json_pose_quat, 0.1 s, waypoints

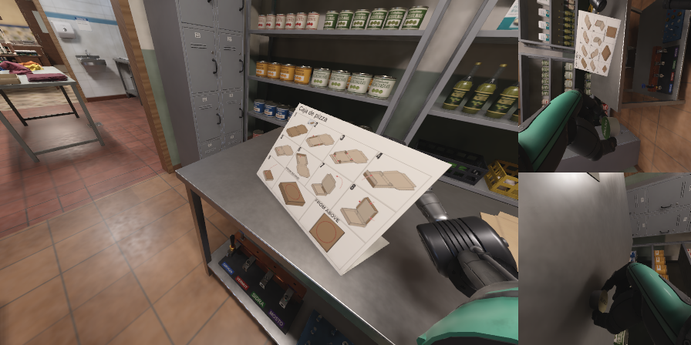R 636 -651 870, 28 -54 -79, 88 48 -1, 19, tips 15 22 124, 16 69 125, 7 44 71, -10 40 63, -21 39 57. L 434 362 1142, 61 -3 -79, 4 100 0, 19, tips 15 -23 124, 15 -69 126, 6 -45 63, -10 -43 56, -22 -41 51. Base. Head -20 25. Camera 171 -32 1255, 75 -31 -58, -34 -94 6
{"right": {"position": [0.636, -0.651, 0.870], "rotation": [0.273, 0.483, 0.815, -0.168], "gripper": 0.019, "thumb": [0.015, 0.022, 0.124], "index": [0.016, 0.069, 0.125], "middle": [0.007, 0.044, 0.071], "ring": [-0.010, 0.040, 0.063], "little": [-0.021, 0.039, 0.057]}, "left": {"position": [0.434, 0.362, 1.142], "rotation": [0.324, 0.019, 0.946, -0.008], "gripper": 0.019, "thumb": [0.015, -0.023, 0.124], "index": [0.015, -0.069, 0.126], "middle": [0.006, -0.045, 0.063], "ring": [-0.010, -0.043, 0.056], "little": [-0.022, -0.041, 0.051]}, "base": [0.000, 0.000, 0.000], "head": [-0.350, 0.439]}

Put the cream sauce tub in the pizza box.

{"right": {"position": [0.633, -0.649, 0.912], "gripper": 0.004, "thumb": [0.016, 0.035, 0.121], "index": [0.016, 0.057, 0.122], "middle": [0.007, 0.044, 0.067], "ring": [-0.010, 0.040, 0.059], "little": [-0.021, 0.040, 0.054]}, "left": {"position": [0.434, 0.362, 1.143], "rotation": [0.321, 0.021, 0.947, -0.006], "gripper": 0.004, "thumb": [0.016, -0.036, 0.121], "index": [0.017, -0.056, 0.122], "middle": [0.007, -0.045, 0.063], "ring": [-0.010, -0.043, 0.055], "little": [-0.021, -0.041, 0.051]}, "base": [0.000, 0.000, 0.001], "head": [-0.346, 0.439]}
